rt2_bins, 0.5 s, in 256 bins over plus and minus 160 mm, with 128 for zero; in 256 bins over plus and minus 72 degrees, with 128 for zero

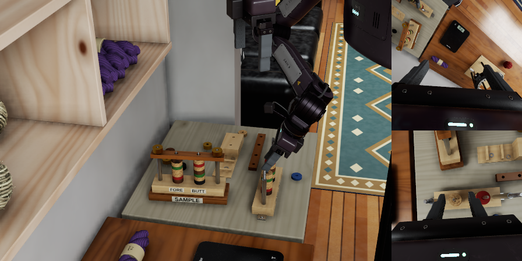R 337 -93 129, 43 -26 -86, -53 -85 0, 46. L 504 176 586, 0 0 -100, 0 100 0, 110. Base. Camera 902 1121 1014, -25 -83 -50, -95 31 -4

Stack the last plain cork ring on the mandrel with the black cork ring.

0 115 55 154 129 128 146 149 128 127 128 128 128 128 0 128 128 128
